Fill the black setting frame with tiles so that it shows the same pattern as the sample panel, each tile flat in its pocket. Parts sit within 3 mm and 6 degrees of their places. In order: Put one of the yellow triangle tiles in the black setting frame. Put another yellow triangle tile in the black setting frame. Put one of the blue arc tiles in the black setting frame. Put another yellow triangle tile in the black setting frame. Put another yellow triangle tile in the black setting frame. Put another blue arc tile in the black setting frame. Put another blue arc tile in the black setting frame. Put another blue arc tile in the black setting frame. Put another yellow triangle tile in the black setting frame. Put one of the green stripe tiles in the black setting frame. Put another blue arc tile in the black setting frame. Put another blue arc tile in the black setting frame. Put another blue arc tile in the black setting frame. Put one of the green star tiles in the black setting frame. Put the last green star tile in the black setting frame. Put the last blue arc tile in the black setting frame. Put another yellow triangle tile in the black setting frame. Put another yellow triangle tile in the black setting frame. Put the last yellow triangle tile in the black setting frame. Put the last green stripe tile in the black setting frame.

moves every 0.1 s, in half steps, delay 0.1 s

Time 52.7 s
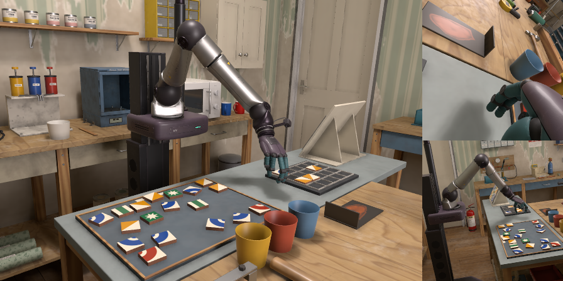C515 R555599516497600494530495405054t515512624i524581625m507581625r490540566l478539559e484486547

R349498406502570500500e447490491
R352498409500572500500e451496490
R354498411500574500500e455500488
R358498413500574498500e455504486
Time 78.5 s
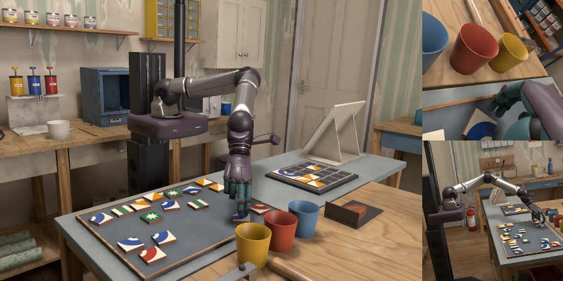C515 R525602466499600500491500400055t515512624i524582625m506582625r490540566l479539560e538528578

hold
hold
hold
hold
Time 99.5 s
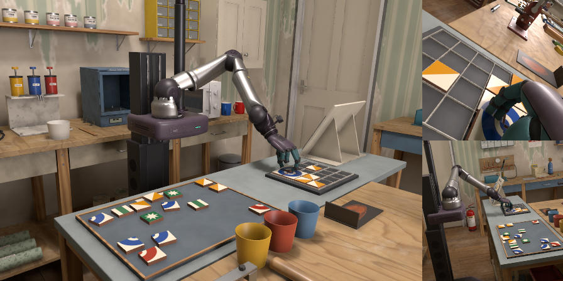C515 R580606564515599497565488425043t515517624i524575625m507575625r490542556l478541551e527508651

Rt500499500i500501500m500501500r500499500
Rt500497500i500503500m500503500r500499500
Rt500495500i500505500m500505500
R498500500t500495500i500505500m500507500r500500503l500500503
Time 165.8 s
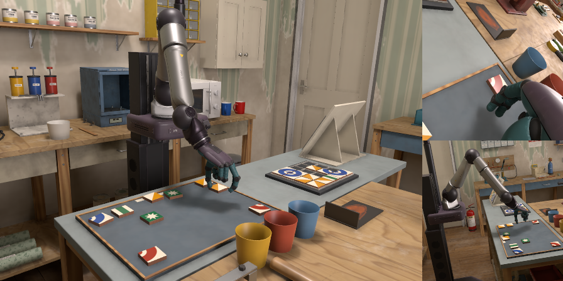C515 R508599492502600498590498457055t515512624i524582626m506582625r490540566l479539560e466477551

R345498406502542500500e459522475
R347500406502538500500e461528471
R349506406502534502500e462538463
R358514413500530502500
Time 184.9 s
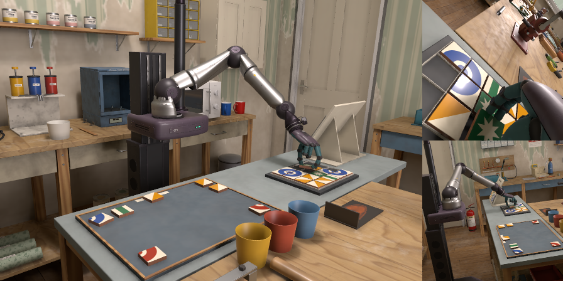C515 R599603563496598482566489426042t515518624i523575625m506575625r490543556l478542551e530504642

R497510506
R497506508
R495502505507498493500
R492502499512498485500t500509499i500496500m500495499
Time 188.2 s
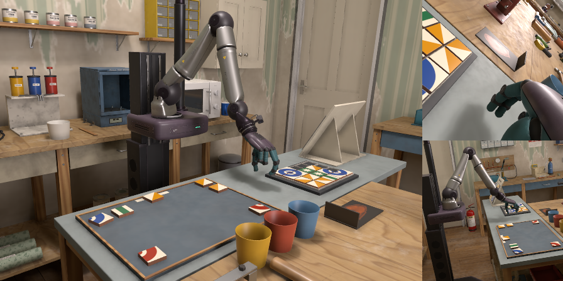C515 R548599532503599490570491429055t515512624i524582625m507582625r490540566l479539560e509472592

R341496405504492501500
R339498407504494501500
R339498407504494501500
R339500405504492501500e393508420
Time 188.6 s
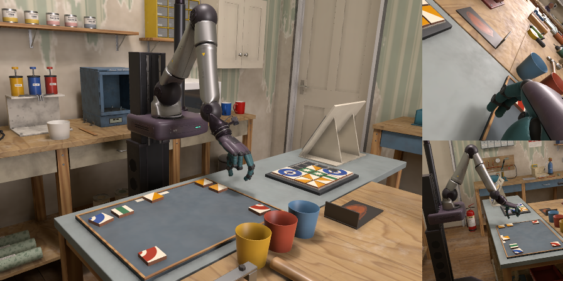C515 R524599517503600492573492432055t515512624i524582625m507582625r490540566l479539560e492469573

R339500405504492501500e404514429
R339500407504492502500e420522435
R336500408504492502500e431526439
R338500409506492503500
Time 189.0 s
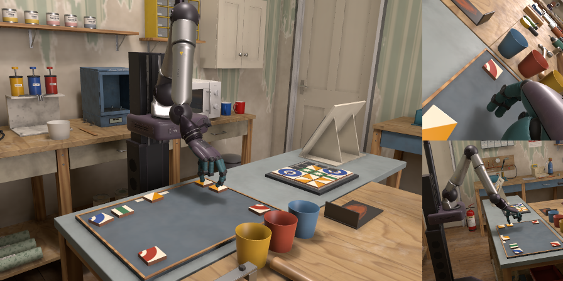C515 R500599502503600494576494435055t515512624i524582625m507582625r490540566l479539560e476471561

R338500409
R340500409504494502500
R340500409504494502500
R340500409504494502500
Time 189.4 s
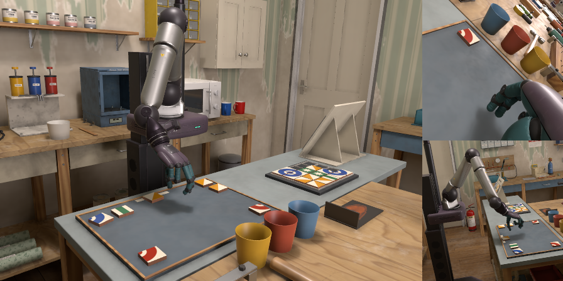C515 R476599487502600496578496438055t515512624i524582625m507582625r490540566l479539560e467477551

R340500409504494502500
R342500409502494502500
R346506412
R355514417502496502500
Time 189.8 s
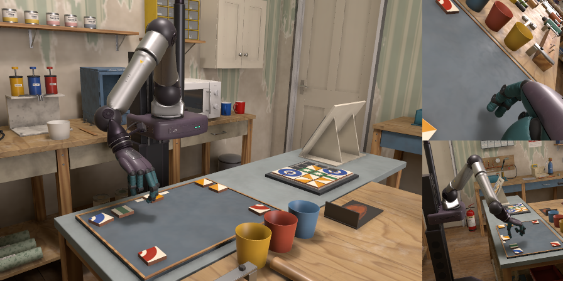C515 R451599472501600498580498440055t515512624i524582625m507582625r490540566l479539560e459488541

R385524435e427586456
R421528456e444568469
R457520476
R481510492498500500500
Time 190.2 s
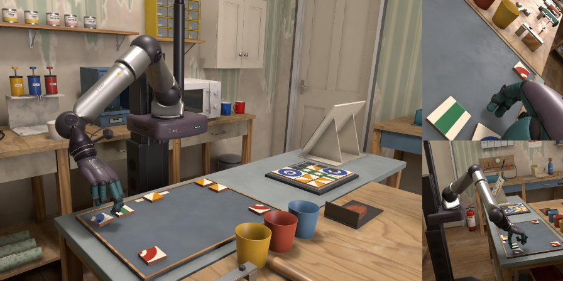C515 R431602460501600500581499442055t515512624i524582625m507582625r490540566l479539560e447501533

hold
R498500502
hold
hold
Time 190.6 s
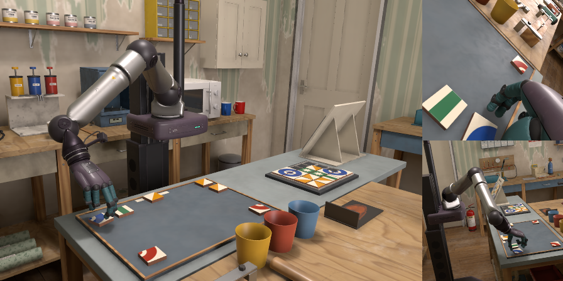C515 R429604459501600499581499442055t515512624i524582625m507582625r490540566l479539560e445504532

hold
hold
R504498502
R503498504
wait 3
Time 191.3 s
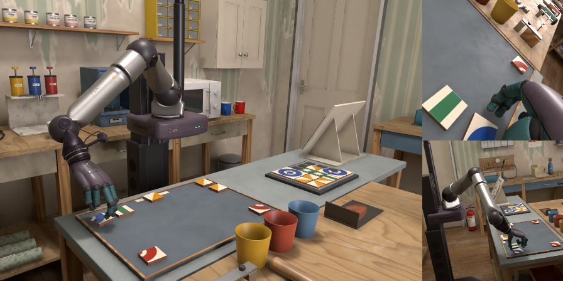C515 R429604459501600499581499442055t515512624i524582625m507582625r490540566l479539560e445503532

R500510502500498500500
R500522500t500502500i500499500m500499500
R500530500t500501500
R500528500t500505500i500495500m500495500
Rt500505500m500495500
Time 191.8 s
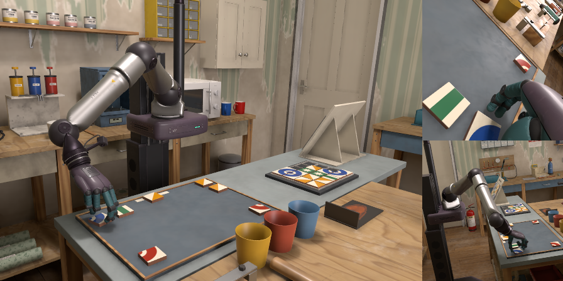C515 R429607458501600499582499442053t515513624i524581625m506581625r490540566l479539560e445505531

R499508504t500505500i500495500m500495500
Rt500504500i500496500m500495500
Rt500499500i500496500m500499500
Rt500503499i500499500m500499499
Rt501508499i500498500m500497499r500500498l500500498
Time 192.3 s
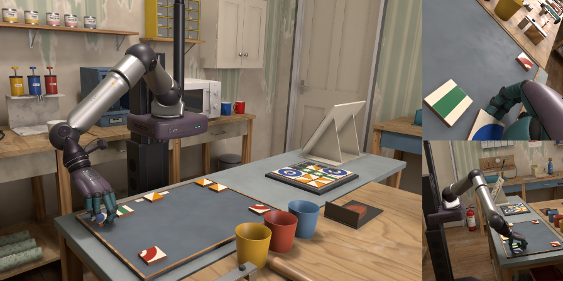C515 R429609458501600499582499442045t515516624i524575625m507576625r490540566l479539560e445507531

Rt501513499i499497500m500495499r500500497
R502496502i499496500r500500497l501500497
R502484502i499494499m500493499r500500497
R505466505t501511498i500493499r500500497l501501497
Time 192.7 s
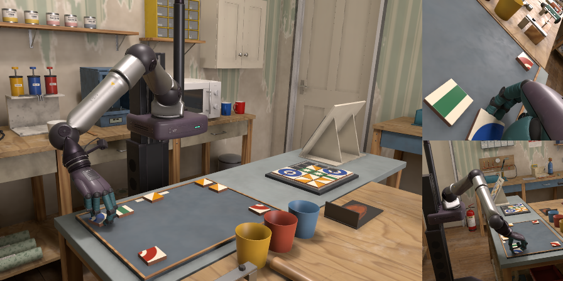C515 R429609459501600499582499442043t515518624i523576626m507576625r490540563l479539557e445507531

R522448515500498500500r500500497
R549440528500494502500t500512498r500500497l500500498
R586450549500490502500r500501497l500500498
R620466568500484502500
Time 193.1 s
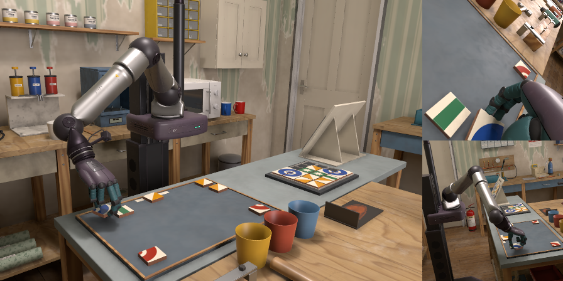C515 R433602461500600499583499444042t515517624i524575625m507575625r490540560l479540554e448502533

R643482581500480502500t501512498r500501498l500501498e573422548
R656490589500478502500
R660496591498474504500
R661498593498472504500r499501499l500501499
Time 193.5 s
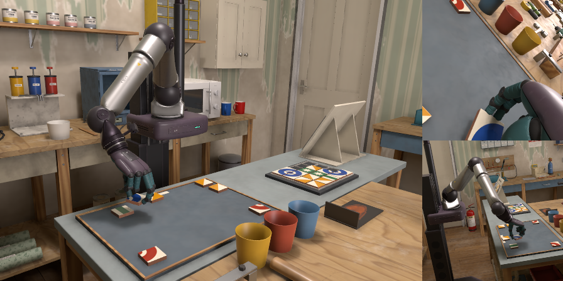C515 R455599473499600499588500452042t515517624i524575625m507575626r490541557l479541552e459490540

R663498594498470504500
R661498593499468504500
R661498593500466502500r500502499e558460550
R661498593498466502500e554466549
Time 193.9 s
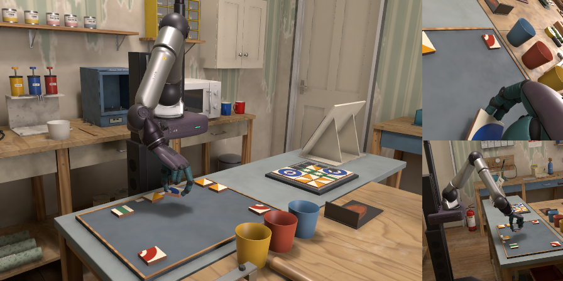C515 R480599487497600497594502467042t515517624i524575625m507575626r490542556l478542551e470481548

R659498593498464502500e552470547
R659498593498464504500e554476547
R659498593498462504500
R661498593496462503500
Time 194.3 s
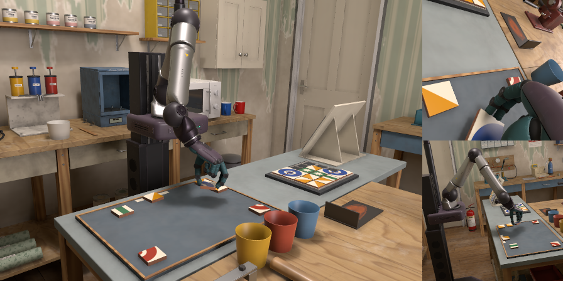C515 R505599501496600495599503486042t515517624i524575625m507575626r490543556l478542551e478476555

R659498593496462503500
R659498593496462501500
R659498593496462501500
R660498591496462501500
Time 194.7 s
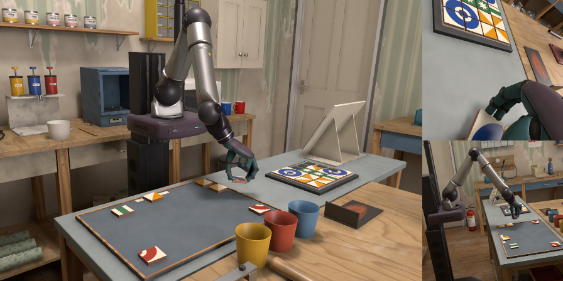C515 R530599515496600492600505506042t515517624i524575625m507575626r490543556l478542551e488474562

R659500593496462501500
R660500591496464501500e568518535
R659498593496464501500e570522535
R659498593496464499500
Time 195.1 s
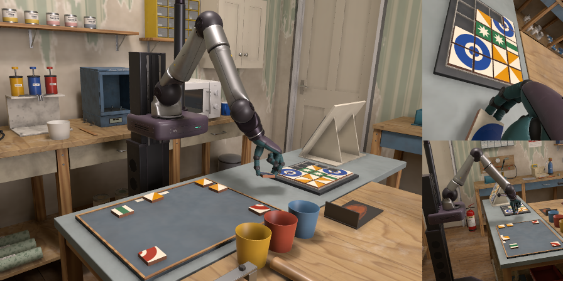C515 R555599530496599489596507526042t515517624i524575625m507575626r490543556l478542551e499476569

R657498593496466499500
R659498593496466499500
R658498591496468499500
R658498591496470499500
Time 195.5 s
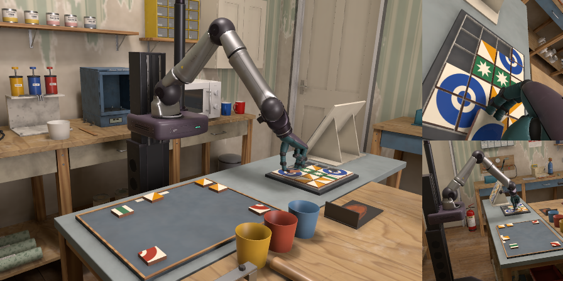C515 R580599544498599486590508544042t515517624i524575625m507575626r490543556l478542551e511481575

R658498591496472499500e578562548
R658498591496474499500e578572548
R656502591496476499500e579584546
R650506588496478498500t502512498m499493498e577594546
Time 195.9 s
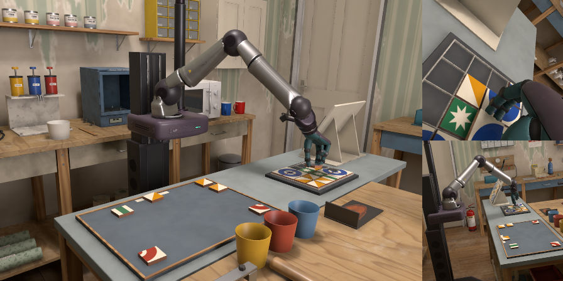C515 R606599558500599484582509557042t515517624i524575625m507575626r490543556l478542551e523490583

R626512575496484498500e564590536
R594516556498488498500
R554512533
hold
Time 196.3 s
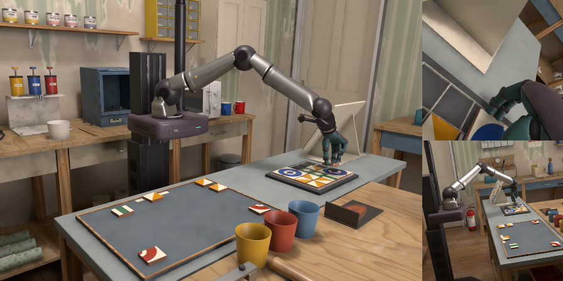C515 R625601569501599483577510564042t516517624i524575625m506575625r490543556l478542551e534504589

hold
hold
R500498502
hold
R498500502
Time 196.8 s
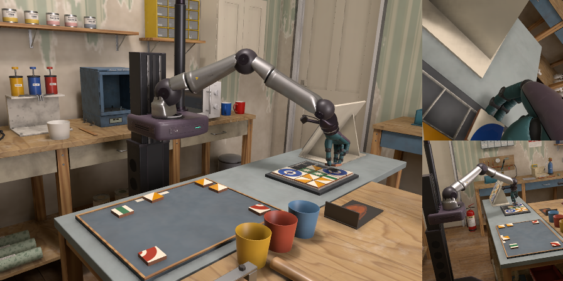C515 R627602571502599483576510564042t516517624i524575625m506575625r490543556l478542551e536507590

R494508501500498500500t500512498m500494499
R492518501498494500500
R494522501
R496518501
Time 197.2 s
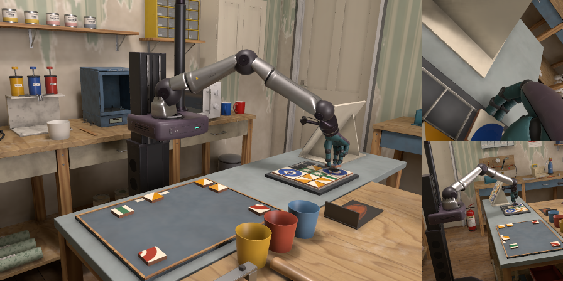C515 R627604571502598483575510565042t516517624i524575625m506575626r490543556l478542551e536507590

R498512504
R497506506502500500500
R499502504509500505500
R500500500515500512500t499509499i499496499m500495499
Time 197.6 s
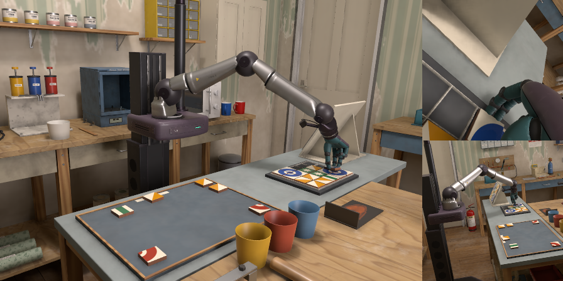C515 R627606571502598483574510566042t516517624i524575625m506575626r490543556l478542551e536509590

R500500498515500512500t500503500i500499500m500499500
Rt501499500i500501500m500501500
Rt501497500i500504500m500504500
Rt501496500i500506500m500505500
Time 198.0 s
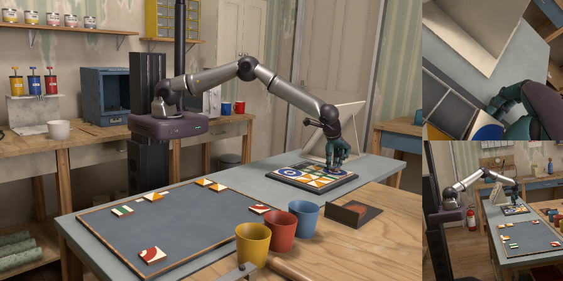C515 R627606571496599489574510567045t516515624i524576625m506576626r490543556l478542551e538514588

Rt500495500i500506500m500506500r500498504l500498504
Rt500495500r500499503l500499503
Rt499496500i500501500r500498506l501498506
Rr500499504
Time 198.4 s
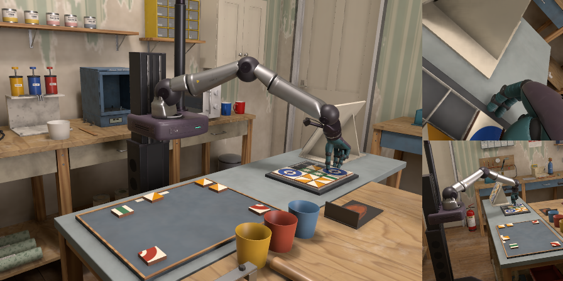C515 R627606571496599490574510567056t516511624i524582625m507582626r490542559l478540554e538514588

Rr500500504l501499504
Rr500500502
Rt499500500r500500502l500500502
Rt499501500
Rr500500502
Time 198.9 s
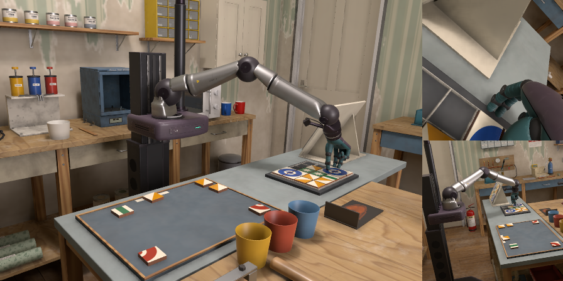C515 R627606571496599490574510567058t515509624i524582625m507582626r490541565l479539560e538514588

Rr500499501
Rt500502500r500499501
hold
R496498499
R494498497
hold
Rt501501500
hold
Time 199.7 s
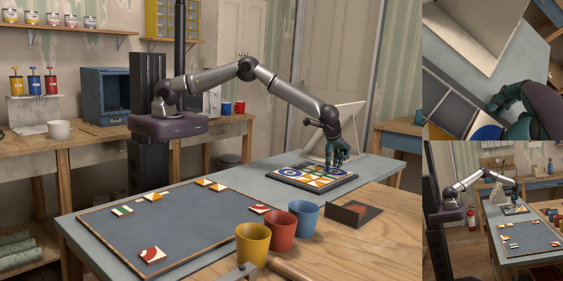C515 R627606571496599490574510567055t515511624i524582625m507582626r490540566l479539560e538514588

hold
R496482501
R488466498500502500500
R458454484500506498500
R418456465500514498500
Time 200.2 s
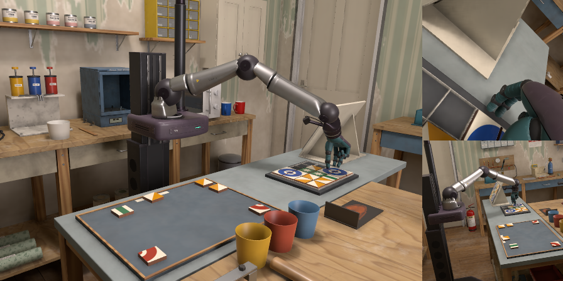C515 R626604571496599490574510566055t515512624i524582625m507582626r490540566l479539560e537513588

R378468448502520498500e438390478
R351482437502526500500e425390470
R337492431502532500500e418398463
R332496430502536500500
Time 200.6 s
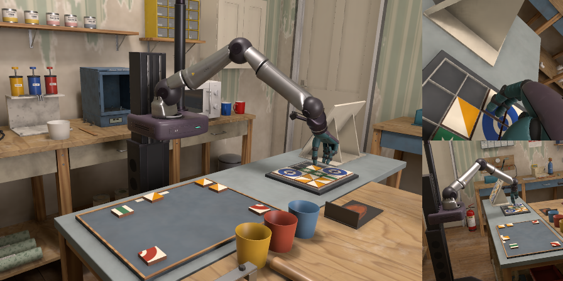C515 R609599563496600491581508558055t515512624i524582625m507582626r490540566l479539560e529497585

R330498430502540498500
R329498432504542499500
R329500432504546499500
R328500430502548498500e410444462
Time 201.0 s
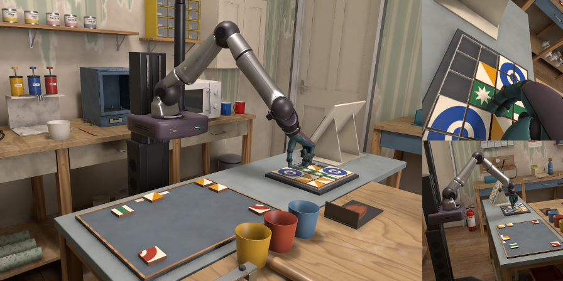C515 R583599551496600493592506539055t515512624i524582625m507582626r490540566l479539560e515483580

R328500428502550498500e410450464
R330498430502550498500e410456466
R330498430502552498500
R330498430502552498500
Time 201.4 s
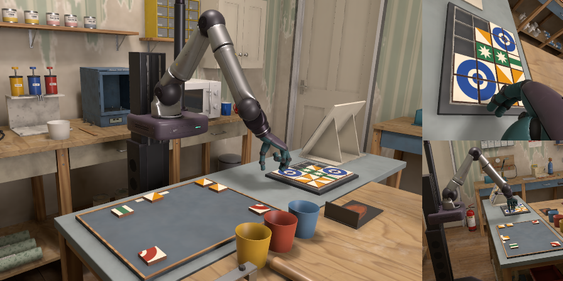C515 R557599540496600496599504514055t515512624i524582625m507582626r490540566l479539560e501475574

R330500428502552498500
R330500430502552496500
R330500430501552496500
R332498430501552496500
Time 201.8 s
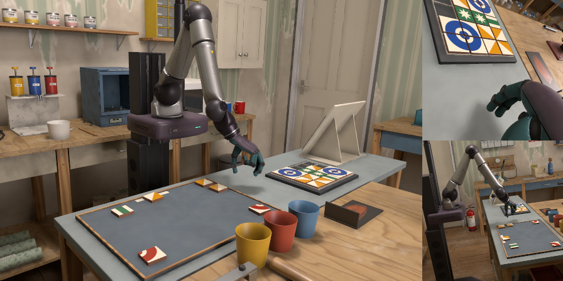C515 R531599528497600498599503485055t515512624i524582625m507582626r490540566l479539560e489470570

R330500430500550498500
R332500430500548498500
R332500430500546498500
R332498430501544496500
